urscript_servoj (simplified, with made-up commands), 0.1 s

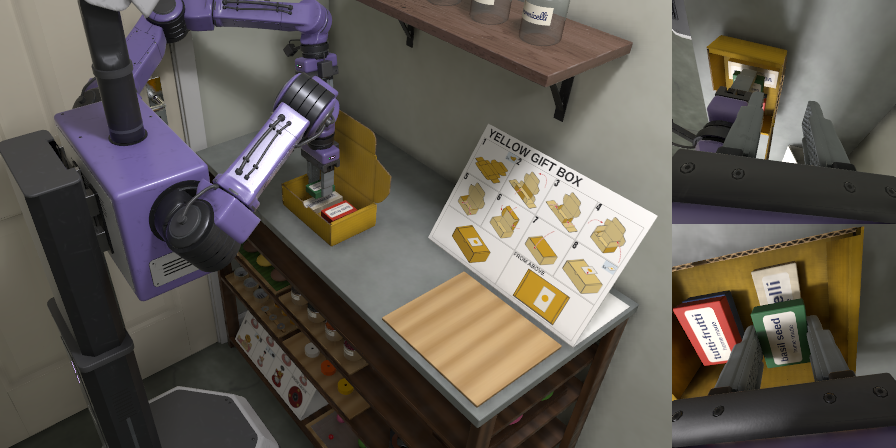R joints 123 -10 41 78 -17 -66 71, 501 47 65, -1 0 -100, -2 100 0, 44. L joints 123 31 60 77 -19 -97 -23, 570 147 223, -5 -23 -97, 100 3 -6, 40. Torso joints 729. Base. Camera -228 -1040 980, 46 64 -62, 82 -58 1
right: servoj([2.1513, -0.1733, 0.7188, 1.3564, -0.2984, -1.1519, 1.2311])
right: rq_move(136)
left: servoj([2.1419, 0.5443, 1.0456, 1.3360, -0.3247, -1.6926, -0.3978])
left: rq_move(146)
set_torso([0.729])
set_base([0.000, 0.000, 0.0000])

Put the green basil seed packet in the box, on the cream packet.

right: servoj([2.1044, -0.1952, 0.6895, 1.3473, -0.3316, -1.0938, 1.2135])
right: rq_move(142)
left: servoj([2.1428, 0.5451, 1.0456, 1.3381, -0.3252, -1.6920, -0.3972])
set_base([0.000, 0.000, -0.0004])
